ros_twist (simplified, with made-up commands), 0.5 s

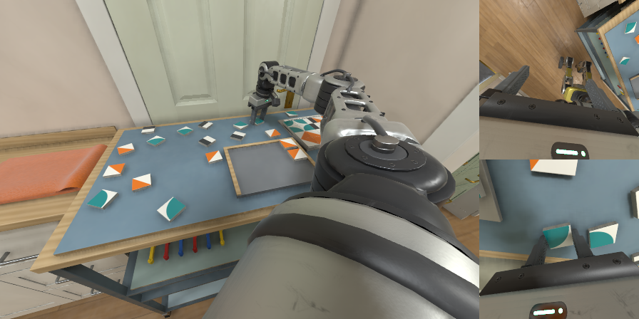R 418 -656 28, 17 -4 -98, 24 97 0, 47. L 344 299 418, 0 0 -100, 0 -100 0, 110. Base. Head -54 41. Camera 90 -68 368, 44 -61 -65, -81 -59 0

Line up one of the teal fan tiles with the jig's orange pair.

right_twist: {linear: {x: -0.019, y: 0.013, z: 0.066}, angular: {x: 0.00, y: 0.00, z: 0.07}}
right_gripper: {position: 0.037}
left_twist: {linear: {x: 0.000, y: 0.000, z: 0.000}, angular: {x: 0.00, y: 0.00, z: 0.00}}
left_gripper: {position: 0.110}
cmd_vel: {linear: {x: 0.000, y: 0.000}, angular: {z: 0.000}}
head: {pan: 0.00, tilt: 0.00}
